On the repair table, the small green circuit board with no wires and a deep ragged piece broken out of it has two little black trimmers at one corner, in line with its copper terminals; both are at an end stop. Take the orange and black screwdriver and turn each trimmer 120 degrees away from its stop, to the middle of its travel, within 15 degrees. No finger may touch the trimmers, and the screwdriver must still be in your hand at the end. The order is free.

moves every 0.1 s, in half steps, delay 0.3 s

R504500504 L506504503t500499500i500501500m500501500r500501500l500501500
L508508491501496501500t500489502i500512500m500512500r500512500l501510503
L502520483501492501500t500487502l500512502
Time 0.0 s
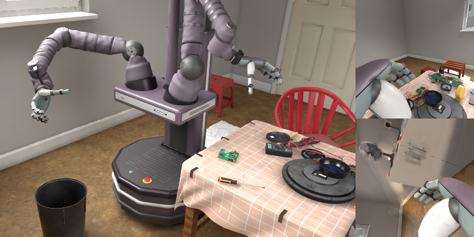C524 R395633568580484443452541422114t515476637i521609641m504609641r487610636l472611618e371598709 L596611591541578452409529469114t515525637i521391641m504391640r488390636l472389618e533534689

L484540470503484503500t500484501i500511500m500512500r500512500l500514501
R506500500 L472560456506476503500t500486500i500512500m500512500r500512500l500511500
R507500498 L463578445507468507500t500488500i500512500m500512500r500512500l500512500
R508500500 L460588437509464508500t500488500i500512500m500512500r500512500l500512500
R511500499 L460594437510462509500t500489500i500512500m500512500r500512500l500511500
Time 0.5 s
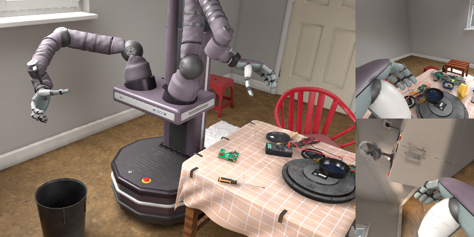C524 R394633568580484443452541422114t515476637i521609641m504609641r487610636l472611618e369599708 L592615587544579457412529462082t515505640i521407641m504408641r488407636l472407621e535529676

R513498501 L461596436511460512500t500491500i500512500m500512500r500512500l500511500
R511498502 L460596437511460512500t500494500i500506500m500506500r500505500l500505500
R507496504 L458594439511460515500t500496500i500505500m500505500r500505500l500504500
R502496504 L454594443511460515500t500503500i500503499m500501499
R490496505 L450590447509460516500t500490499i500510498m500506499l500501500
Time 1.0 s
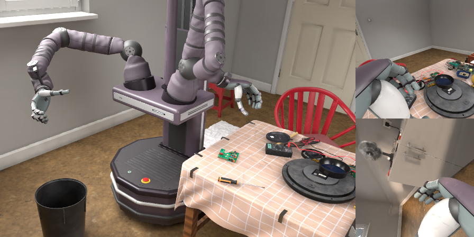C524 R396633567580484443453541422114t515476637i521609641m504609641r487610636l472611618e370599708 L583634575548584476424527440047t515489640i521426641m504426641r488425636l473425621e552530635

R483496504 L445588453508460518500t500499500i500501500m500502500
R482496502 L448588456507462519500i500500501m500500501
R490498499 L457590456507462522500i500496501e533618368
R497498497 L468590455507462522500
R503498497 L476590457506462524500i500499500
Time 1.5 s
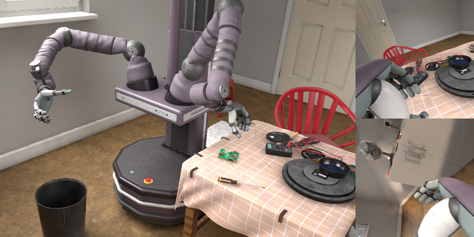C524 R395633568580484443452541422114t515476637i521609641m504609641r487610636l472611618e372599710 L573654565542591497442524422040t515485640i521431640m504430640r488428636l473426621e566546607

R508498500 L484588461504462522500
R511498502 L490586467503464524500
L491580474501466523500
L495568479501470520500
L496552486501478514500
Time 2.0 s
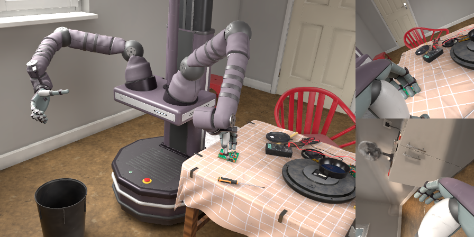C524 R394633567580484443453541422114t515476637i521609641m504609641r487610636l472611618e371599709 L564672557526596511463521409042t515487640i521430641m504429641r488428636l473426621e572565591

R501498501 L500534492500486508500
L500518497499494504500
hold
hold
hold
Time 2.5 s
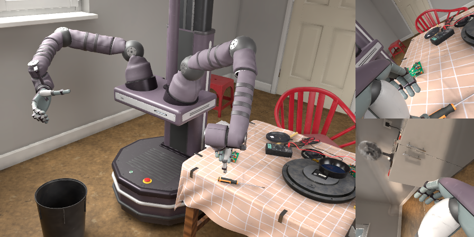C524 R395633567580484443453541422114t515476637i521609641m504609641r487610636l472611618e371599709 L563683554515598516476519405042t515487640i521430641m504429641r488428636l473426621e576574586

hold
hold
L504504501
L506506500
hold
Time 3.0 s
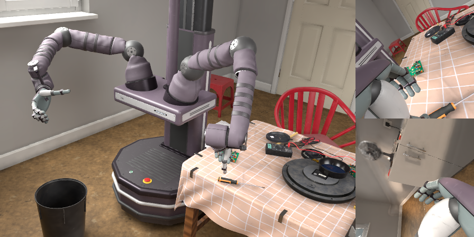C524 R395633567580484443453541422114t515476637i521609641m504609641r487610636l472611618e371599709 L562683554515598515476518405042t515487640i521430641m504429641r488428636l473426621e576574587

hold
hold
L504504501
L506510500494500500500
L508520500489500498500
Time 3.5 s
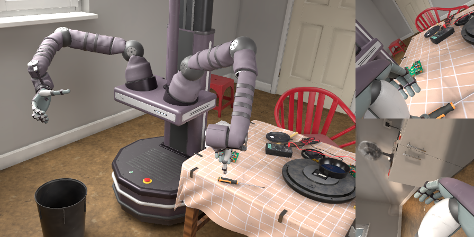C524 R395633567580484443453541422114t515476637i521609641m504609641r487610636l472611618e371599709 L563683554515598515476518405042t515487640i521430641m504429641r488428636l473426621e576574586

L513532498478500494500
L517544496473500492500
L518548495473500492500
L514550496478498494500
L508546500
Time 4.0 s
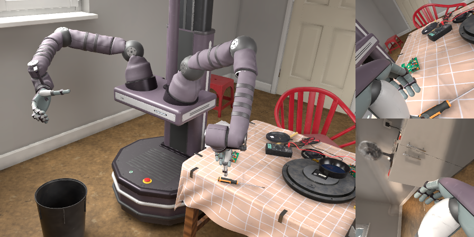C524 R395633567580484443453541422114t515476637i521609641m504609641r487610636l472611618e371599709 L564687553518598505476509403042t515487640i521430641m504429641r488428636l473426621e577573587

L506542500494500500500
L504534501
L503528500
hold
hold
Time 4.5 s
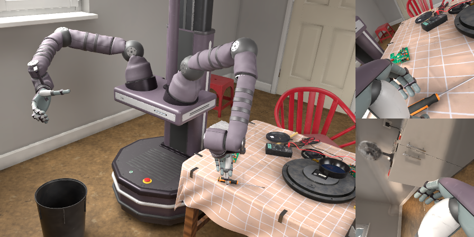C524 R395633567580484443453541422114t515476637i521609641m504609641r487610636l472611618e371599709 L566696552520598495477500403042t515487640i521430641m504429641r488428636l473426621e577576586

hold
hold
L503508500t500495500i500505500m500504501r500505500l500505500
L503506500
Lt500495500i500505500r500505500l500505500
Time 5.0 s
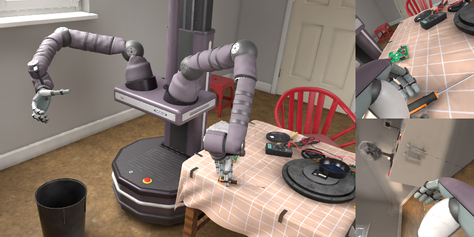C524 R395633567580484443453541422114t515476637i521609641m504609641r487610636l472611618e371599709 L566697552520598496476501403042t515487640i521430641m504429640r488428636l473426621e577577586

Lt500496500i500505500m500504501r500505500l500505500
Lt500496500i500505500r500505500l500505500
Lt499496500i500505500m500504501r500505500l500505500
Lt499496500i500505500m500504501r500505500l500506500
Lt500496500i500504500r500504500l500499500
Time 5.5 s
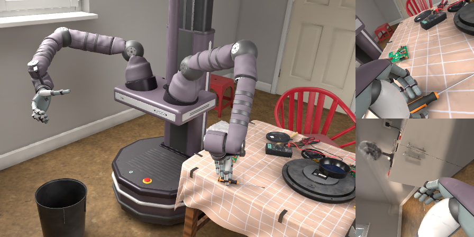C524 R395633567580484443453541422114t515476637i521609641m504609641r487610636l472611618e371599709 L566697552520598496476501403028t516480640i521438641m504435640r488437636l473435621e577577586

Li500503500r500503500
hold
hold
hold
hold
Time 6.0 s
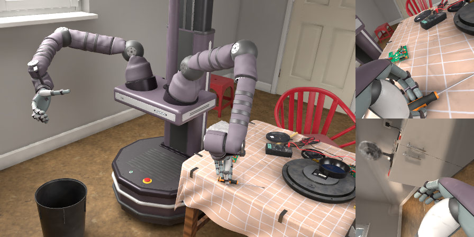C524 R395633567580484443453541422114t515476637i521609641m504609641r487610636l472611618e371599709 L566697552520598496476501403019t515475640i521443641m505439640r488443636l473436621e578577586

hold
hold
hold
hold
R503496500 L503504500
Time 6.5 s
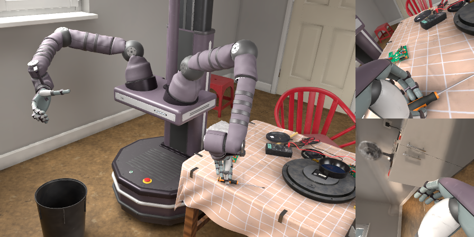C524 R395633567580484443453541422114t515476637i521609641m504609641r487610636l472611618e371599709 L566697552520598496476500403019t515475640i521443641m505439640r488443636l473435621e577577586

R503488500e500512465 L503496500e483514477
R503476500e500500465 L501484501e483502477
R501460501e500484465 L501466501e483486477
R503446503e501472466 L503452503e480470477
R503434503e501462466 L504438501e479460478
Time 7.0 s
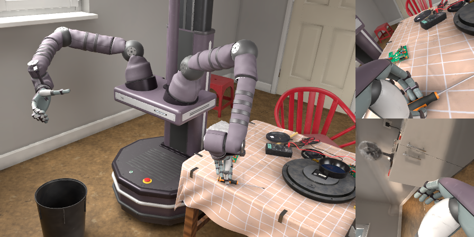C524 R395631567580484443453541422114t515476637i521609641m504609641r487610636l472611618e371597709 L566696552520598495476500403019t515476640i521443641m505439641r488443636l473435621e578576586

R503434503e500462465 L504440501e478460477
R501440501e501466463 L503444500e476464476
R501448501e499472462 L503454500e476472473
R503452500e499476462 L503458500e477474471
R504446501e499472462 L503452500e477470471
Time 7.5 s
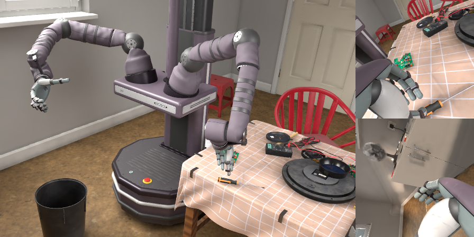C524 R395619567580484443453541422114t515476637i521609641m504609641r487610636l472611618e371585710 L566684552520598495476500403018t515475640i521444641m505439641r488443636l473435621e578564587

R504444501e499470462 L504448501e477468471
R504442501e499468462 L504448501e476466473
R501444501e499470459 L504450501e476470473
R501448501e499474459 L503456500e476474470
R503448500e499474459 L503454500e477474471
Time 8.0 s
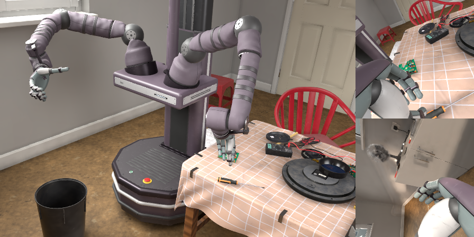C524 R395608567580484443453541422114t515476637i521609641m504609641r487610636l472611618e371574710 L566672552520598495476500403018t515475640i521444641m505439641r488443636l473435621e578553587

R504448501e499474459 L504452501e477472471
R504448501e499474459 L504452501e476472470
R503446503e499472459 L504450501e476470470
R501448501e498472458 L503454500e476474467
R503456500e499478456 L503462500e475480465
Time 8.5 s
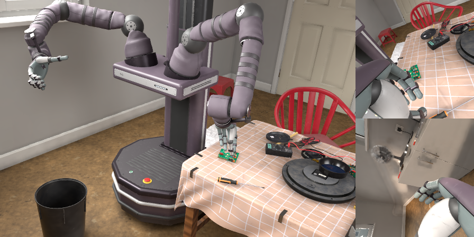C524 R395597567581484443453541422114t515476637i521609641m504609641r487610636l472611618e371563710 L566662552520598495476500403018t515475640i521444641m505439641r488443636l473435621e579542587

R503470500 L504476501e475494465
hold
hold
hold
L503502500
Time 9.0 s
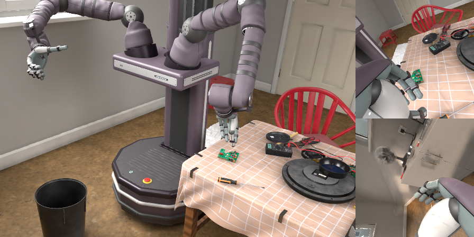C524 R395589567580484443453541422114t515476637i521609641m504609641r487610636l472611618e371555710 L566654552520598495476500403018t515475640i521444641m505439641r488443636l473435621e579533586

hold
hold
L504524498t500508500i500489500m499494500r500490500l500495500
L504550498t500512500i500485500m499490500r500489500l500491500
L504586498500498500500m500492500r500489500
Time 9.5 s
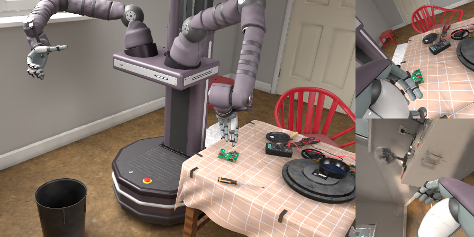C524 R395589567580484443453541422114t515476637i521609641m504609641r487610636l472611618e371555710 L566654552520598495476500403018t515475640i521444641m505439641r488443636l473435621e579533586

L503612497r500494500
L503628497499498499500i500499500
L501630499
L501610499
L503586500
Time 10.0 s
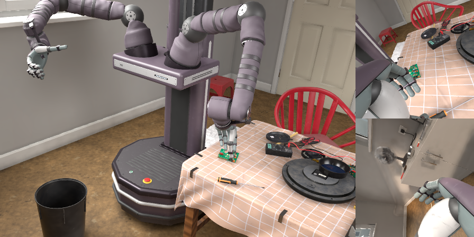C524 R395589567580484443453541422114t515476637i521609641m504609641r487610636l472611618e371555710 L566671551520598496477500403042t515486640i521429641m504430641r488429636l472427621e579547580

L501550499
hold
L504508501
L504504501
hold
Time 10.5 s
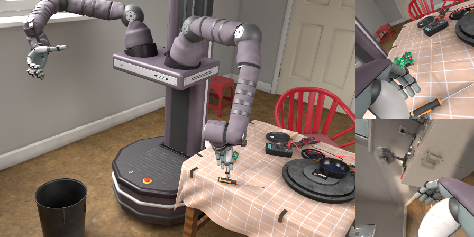C524 R395589567580484443453541422114t515476637i521609641m504609641r487610636l472611618e371555710 L565687551521598495478500403042t515487640i521429641m504430641r488429636l472427621e577561576

L503504500
L504514501
L504528501
L504544504
L503550503
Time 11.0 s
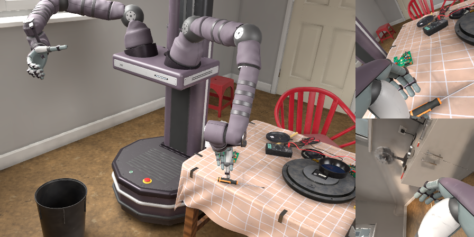C524 R395589567581484443453541422114t515476637i521609641m504609641r487610636l472611618e371555710 L566688551521598495478500403042t515487640i521429641m504430641r488429636l472427621e577561576

L503546503
L503532500
L503518500
hold
hold
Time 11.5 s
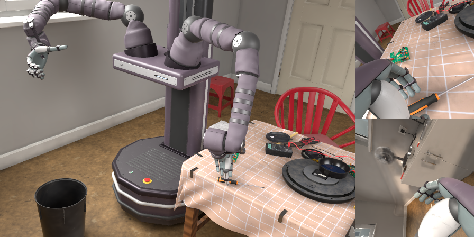C524 R395589567580484443453541422114t515476637i521609641m504609641r487610636l472611618e371555710 L566696551521598495478500403042t515487640i521429641m504430641r488429636l472427621e576568575

hold
Lt500494500i500505500m500505500r500505500l500505500
hold
Lt500495500i500505500m500505500r500505500l500505500
Lt500496500i500505500m500505500r500505500l500505500
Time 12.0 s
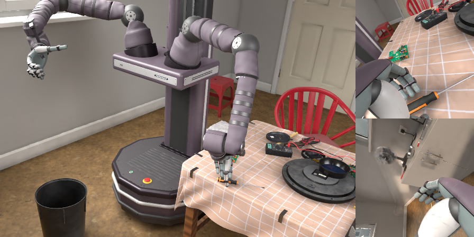C524 R395589567580484443453541422114t515476637i521609641m504609641r487610636l472611618e371555710 L566697551521598495477500403039t515485640i521431641m504431641r488430636l472428621e576569575

Lt500496500i500505500m500505500r500505500l500505500
Lt500496500i500505500m500505500r500505500l500506500
Lt500495500i500505500m500505500r500505500l500506500
Lt500495500i500506500m500505500r500505500l500506500
Lt500495500i500506500m500505500r500505500l500506500
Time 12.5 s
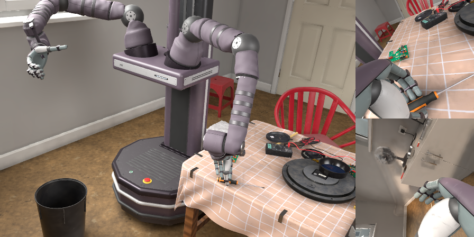C524 R395589567580484443453541422114t515476637i521609641m504609641r487610636l472611618e371555710 L566697551521598495478500403023t515478640i521439641m504440641r488439636l473437621e576569575

Lt500500499i500501500m500502500r500505500l500506500
Lt501486496i499506497m500503498r500505500l500503500
Lt502472491i499513494m500505497r500503500
Lt503463486i499519491m500508495r501505498
Lt502466487m500509496r501506497
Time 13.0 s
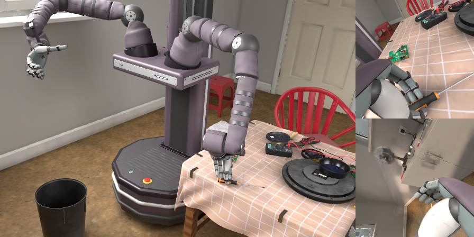C524 R395589567580484443453541422114t515476637i521609641m504609641r487610636l472611618e371555710 L566697551521598495478500403015t516474639i521444641m504445641r487447637l472446621e576569575

Lt502466486i498521490m500510495l500501500
Lm500509496
hold
hold
Lm501509496
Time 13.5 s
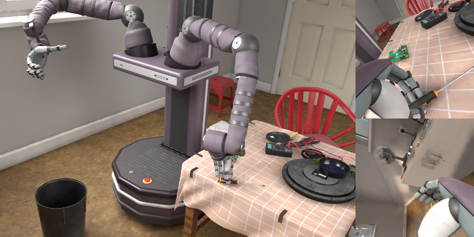C524 R395589567580484443453541422114t515476637i521609641m504609641r487610636l472611618e371555710 L566697551521598495478500403012t517472639i523444641m504445640r488447636l472447621e576569575

hold
hold
hold
hold
hold
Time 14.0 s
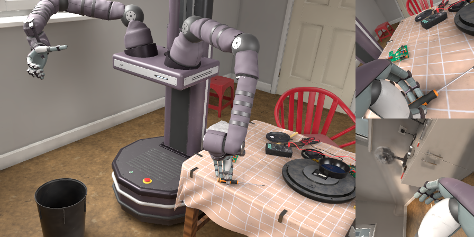C524 R395589567580484443453541422114t515476637i521609641m504609641r487610636l472611618e371555710 L566697551521598495478500403012t517472639i523444641m504445640r488447636l472447621e576569575

hold
hold
hold
L503492503
L503480503
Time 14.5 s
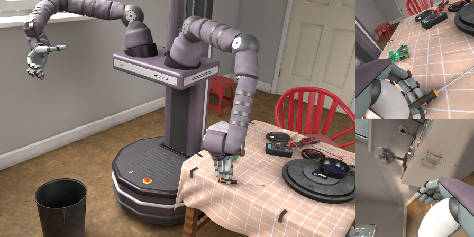C524 R395589567580484443453541422114t515476637i521609641m504609641r487610636l472611618e371555710 L566697551521598495478500403012t517472639i523444641m504445640r488447636l472447621e576569575

L503460500
L501450501
L503450500
L504460501
L504478501
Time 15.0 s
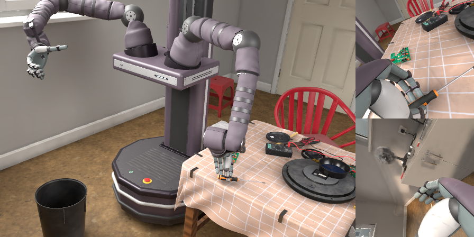C524 R395589567581484443453541422114t515476637i521609641m504609641r487610636l472611618e371555710 L566691551521598495478500403012t517472639i523444641m504445640r488447636l472447621e577564576

hold
hold
hold
L506490505500500506500
L508476510501502511500
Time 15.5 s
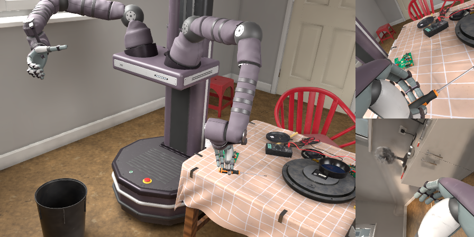C524 R395589567581484443453541422114t515476637i521609641m504609641r487610636l472611618e371555710 L566685551521598495478500403012t517472639i523444641m504445640r488447636l472447621e577559577

L514448520503506521500
L516428527504510528500
L520414534506512535500
L522414536508514539500e531444544
L523424537508514542500
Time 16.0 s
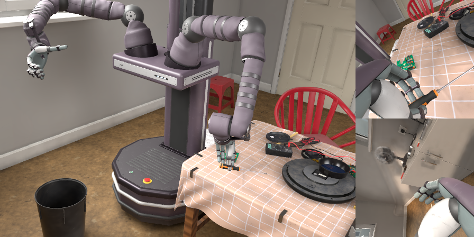C524 R395589567581484443453541422114t515476637i521609641m504609641r487610636l472611618e371555710 L566678554511599496475499403012t517472639i523444641m504445640r488447636l472447621e582551582

L523436537509514543500
L522448538509512543500
L520456537511514542500
L522462536511514542500
L520464534514514542500
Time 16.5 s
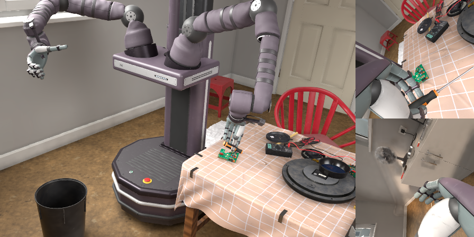C524 R395589567581484443453541422114t515476637i521609641m504609641r487610636l472611618e371555710 L569661562481598502466496406012t517472639i523444641m504445640r488447636l472447621e593538596

L522468536514514542500
L520472534514514542500
L519480536515514540500
L520488534515514540500
L517498534518514540500
